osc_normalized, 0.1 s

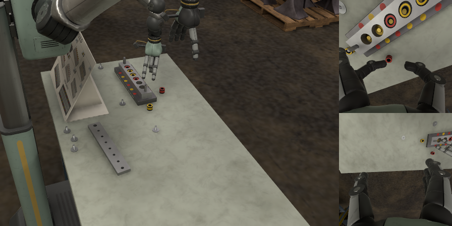R 487 -274 417, 0 0 -100, 0 100 0, 126, tips 0 -75 145, 23 74 147, 0 74 147, -23 74 147. L 528 100 109, -1 0 -100, 57 82 0, 36, tips 0 28 129, 23 -103 129, 0 -26 130, -23 -102 129. Base. Camera -77 -1306 1008, 36 71 -60, 91 -41 6

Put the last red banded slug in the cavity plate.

[0.000, -0.002, 0.000, 0.000, 0.000, 0.000, -1.00, 0.000, 0.000, 0.000, 0.000, 0.000, 0.000, 0.000, 0.000, 0.000, 0.000, 0.000, 0.000, 0.028, -0.048, -0.034, 0.002, -0.004, 0.118, 0.42, 0.000, 0.000, 0.000, 0.000, 0.000, 0.000, 0.000, 0.000, 0.000, 0.000, 0.000, 0.000, 0.000, 0.000, 0.000]
